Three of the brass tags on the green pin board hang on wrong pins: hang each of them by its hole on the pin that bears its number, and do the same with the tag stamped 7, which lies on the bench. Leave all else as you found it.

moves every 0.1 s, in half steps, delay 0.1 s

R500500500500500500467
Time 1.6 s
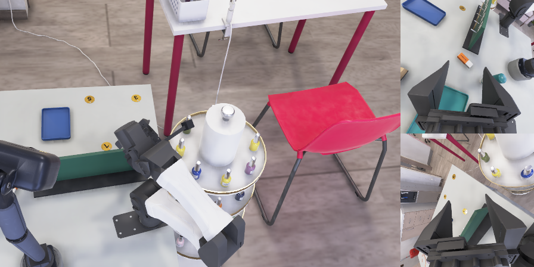C552 R505768455501564577571554454075 L392785425581553525543475413075

R499494502500504502500
R497486503499508504500
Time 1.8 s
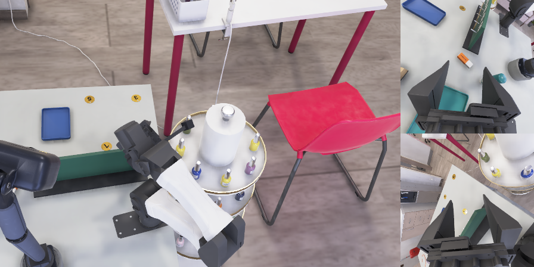C552 R505769455502564577570554453044 L392785425581553525543475413075

R489472507500516508500
R482458511502524516500
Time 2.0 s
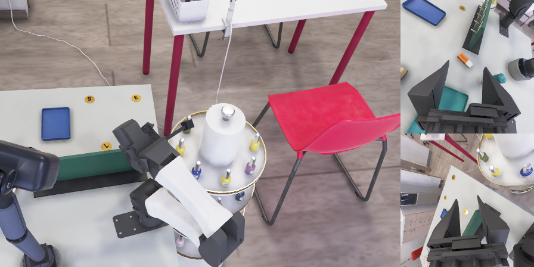C552 R504768455503565576568555451042 L392785425581553525543475413075

R479462517497534521500
R485478522486544526500
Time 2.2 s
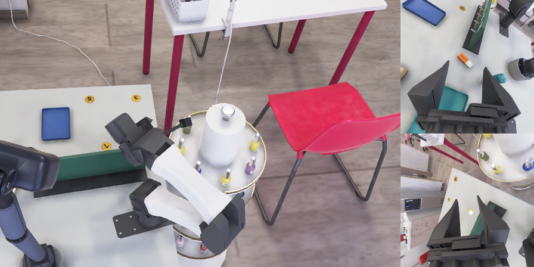C552 R501764457506566575557560443042 L392785425581553525543475413075

R497500532473552533500
R513516538465556543500
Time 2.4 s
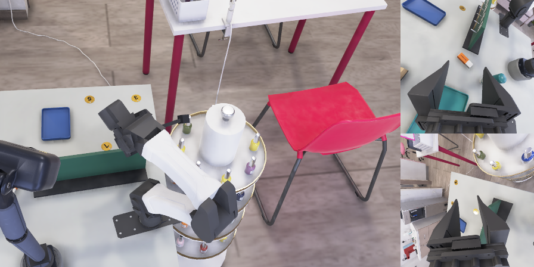C552 R500763459510571570545559433042 L392785425581553525543475413075

R506520535468558547500
R479516526475558543500
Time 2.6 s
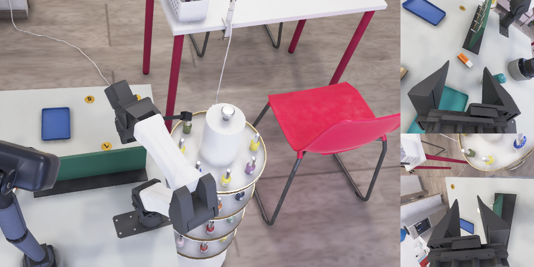C552 R502765462511581558522555419042 L392785425581553525543475413075

R458516514478558536500
R454518505479562532500
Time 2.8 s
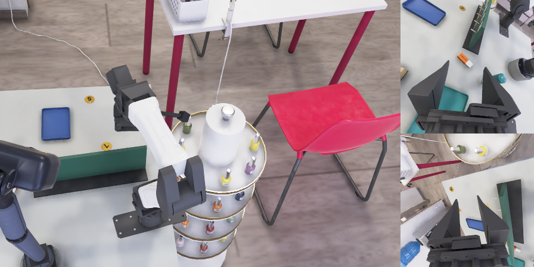C552 R498768466510587548493548413042 L392785425581553525543475413075

R451520500480562527500
R448522498479562526500
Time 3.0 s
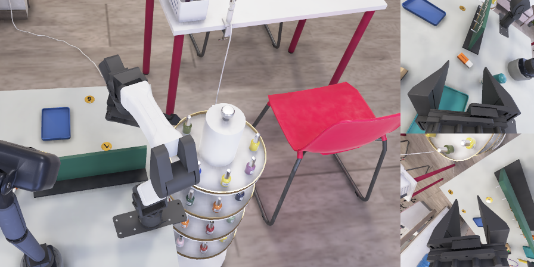C552 R495769466510590542476543413042 L392785425581553525543475413075

R448524496479564524500
R449524494478564522500
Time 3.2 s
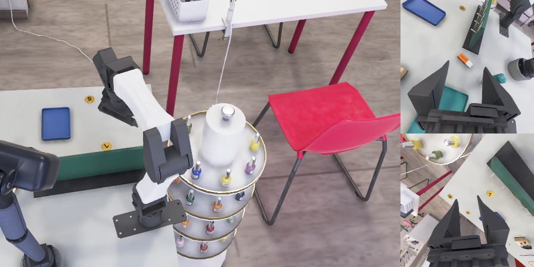C552 R489772466511594532450533420042 L392785425581553525543475413075

R448528490477564522500
R447530486476560520500
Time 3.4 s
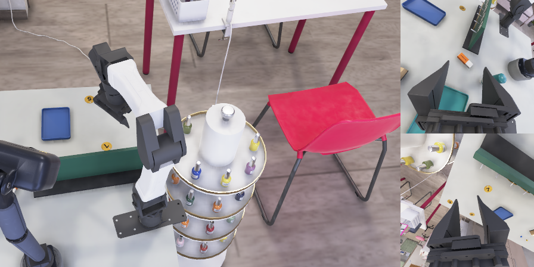C552 R485774466510596525435525428042 L392785425581553525543475413075

R448530480478556518500
R449528477479550515500
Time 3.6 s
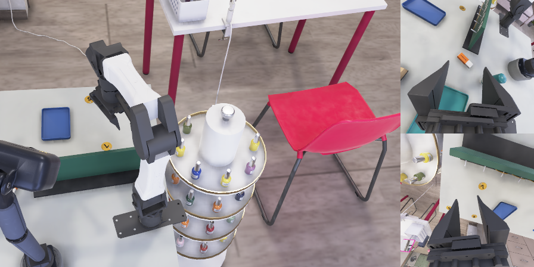C552 R480777464508598516421516441042 L392785425581553525543475413075

R453526476480544513500
R460526479484536510500
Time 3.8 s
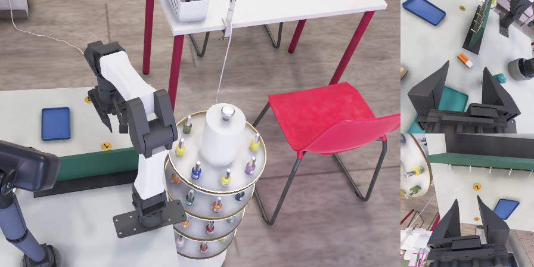C552 R475781461504600507410507457042 L392785425581553525543475413075

R469522481487528507500
R477518483489520505500
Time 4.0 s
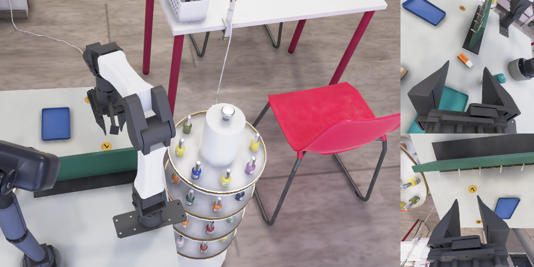C552 R472782460502600504406504465042 L392785425581553525543475413075

R484516485488514503500
R489514488492510502500
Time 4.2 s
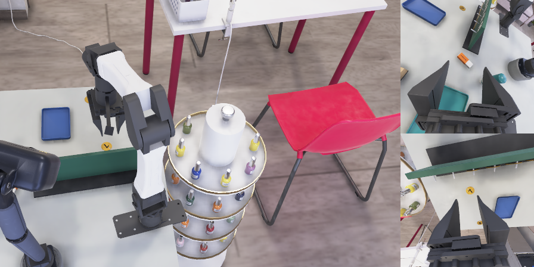C552 R470784459501600501404501472042 L392785425581553525543475413075

R492512492494506501500
hold
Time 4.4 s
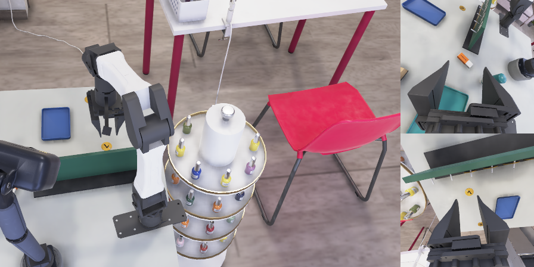C552 R470784458501600500403500474042 L392785425581553525543475413075

hold
R495506495
R491504490499500502500
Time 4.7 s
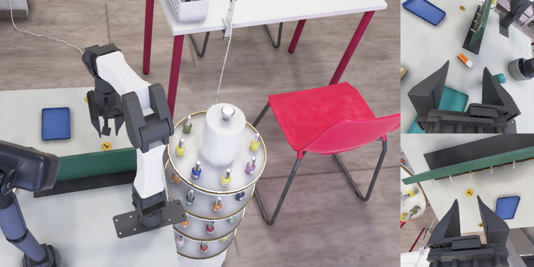C552 R470784458501600499403500474042 L392785425581553525543475413075

R487506480
R488522466498500500500
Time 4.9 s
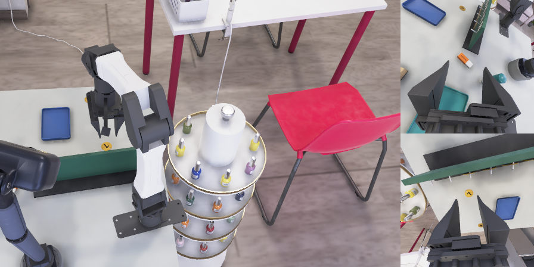C552 R469785457501600498403500474042 L392785425581553525543475413075

R491538455496502501500
R496546456496502501500
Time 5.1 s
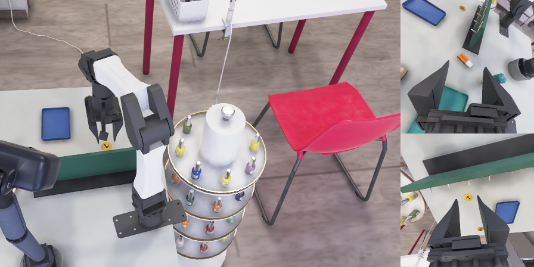C552 R469787454502600497403501474042 L392785425581553525543475413075

R497544462498502500500
R497536470
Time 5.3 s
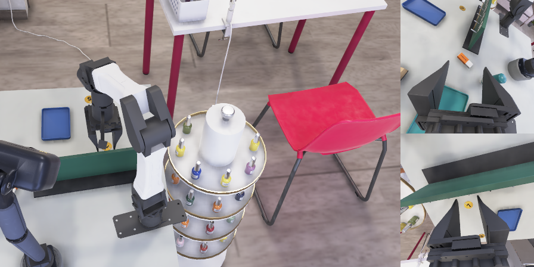C552 R469792450502600495403501475042 L392785425581553525543475413075

R499528478
R499518486
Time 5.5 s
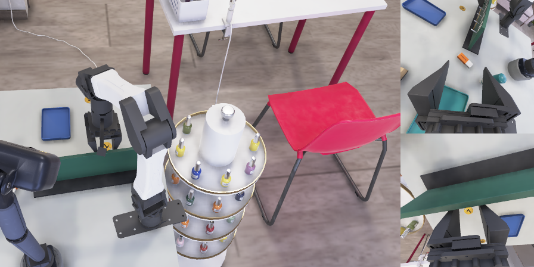C552 R469796447503600495403501475042 L392785425581553525543475413075

R498510492
hold
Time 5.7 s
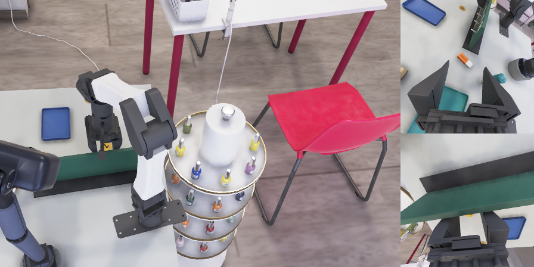C552 R469797446503600495403501475042 L392785425581553525543475413075

hold
R495500497501500504486
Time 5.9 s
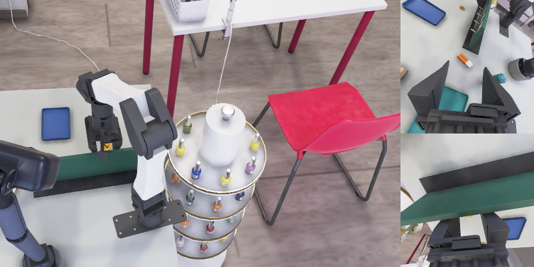C552 R469797446503600495403501475042 L392785425581553525543475413075

hold
hold
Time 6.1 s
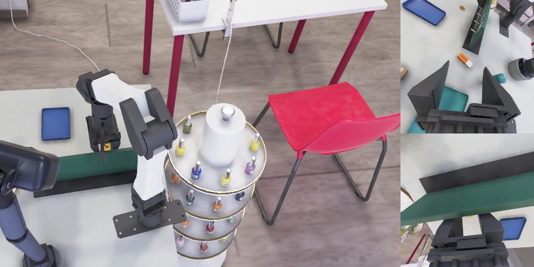C552 R469797446503600494403501475031 L392785425581553525543475413075

hold
R496500499500500502495
R501500506500500500500
R505498513499498496500
R501498520
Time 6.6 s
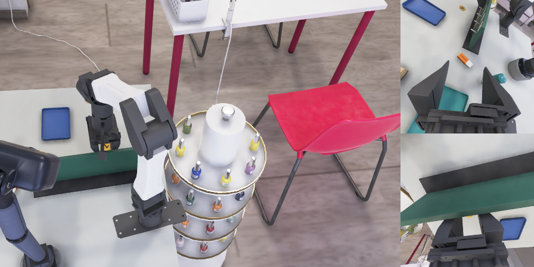C552 R470797446503600494403502475031 L392785425581553525543475413075

R498498525500500498500
R496498528
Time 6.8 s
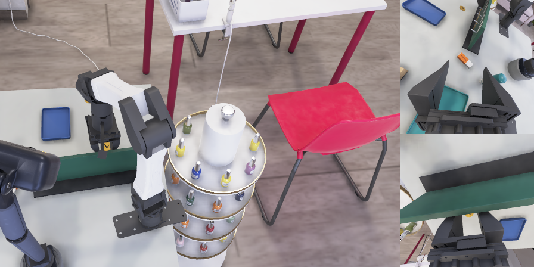C552 R470797448504600494403502474031 L392785425581553525543475413075

R498496527
R501496520
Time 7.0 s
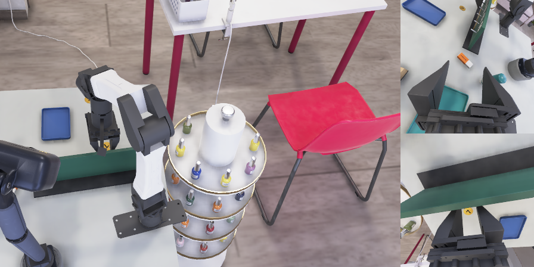C552 R469797449504600494403502475031 L392785425581553525543475413075

hold
hold
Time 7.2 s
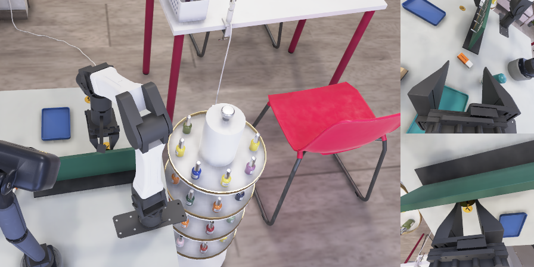C552 R469797451503600494403502475031 L392785425581553525543475413075

hold
R513494509499500496500
R524488515
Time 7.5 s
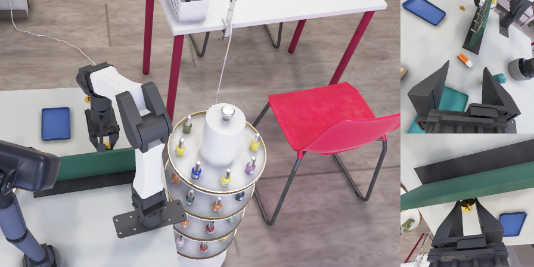C552 R469797452503600494403502475031 L392785425581553525543475413075

R540488511499500496500
R552494504
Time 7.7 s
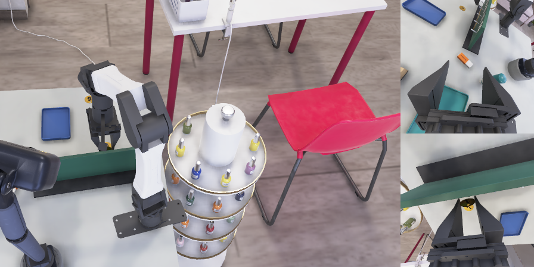C552 R471796453504600494403502475031 L392785425581553525543475413075

R550498504504500499500
R542500504506500499500
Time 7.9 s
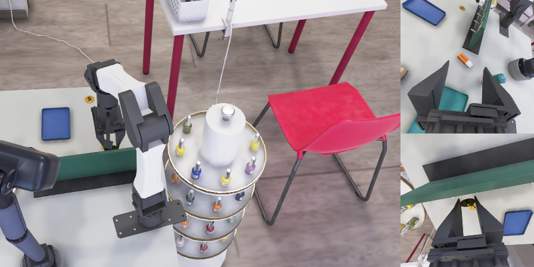C552 R474796454505600493403503475031 L392785425581553525543475413075

R527502502
R518504500
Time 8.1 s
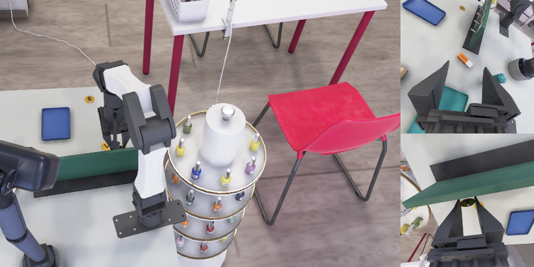C552 R478796454505600495403503475031 L392785425581553525543475413075

hold
hold
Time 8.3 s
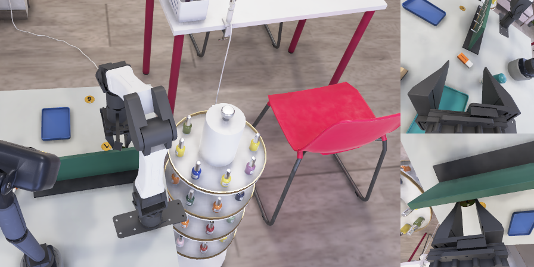C552 R480796454505600494403503475031 L392785425581553525543475413075

R505500503504498501500
hold
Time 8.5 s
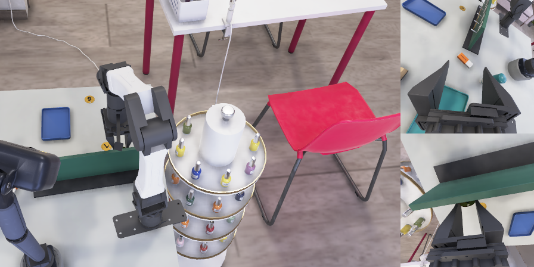C552 R480796453505600494403503475031 L392785425581553525543475413075

hold
R501500498501500504500
